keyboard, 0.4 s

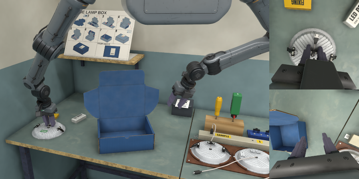R 203 506 1114, -35 90 25, 92 29 24, 50. L -447 651 1170, 4 98 20, 98 0 -21, 24. Base. Camera 687, 0 36 93, 100 -1 0

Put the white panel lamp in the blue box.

L> a1 r37 s4 x24
